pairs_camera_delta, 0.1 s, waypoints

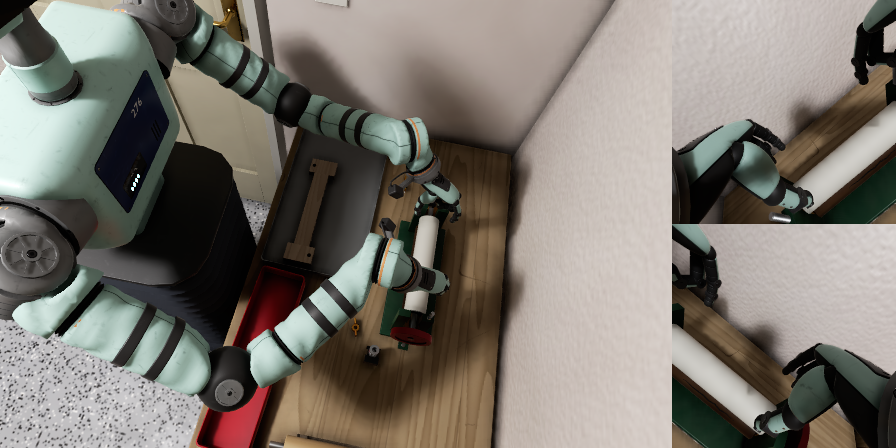R 169 118 864, 1 30 96, 97 22 -8, 41, tips 13 3 105, 12 75 106, 5 37 62. L 207 -18 930, -5 56 83, -97 -21 8, 41, tips 12 -3 105, 13 -75 105, 5 -37 62. Base. Camera 1795, 2 -44 -90

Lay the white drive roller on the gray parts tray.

R: position x=+5 y=+6 z=+28 rotation rx=+0.4 ry=+0.2 rz=-0.2 thumb thumb_x=+0 thumb_y=+1 thumb_z=+0 middle middle_x=+0 middle_y=+0 middle_z=+0 | L: position x=-2 y=+18 z=+24 rotation rx=+0.1 ry=-0.4 rz=+0.4 grip=-1 thumb thumb_x=+0 thumb_y=+0 thumb_z=+0 middle middle_x=+0 middle_y=+0 middle_z=+0 | base forward=+0 left=+0 turn_left=+0.0
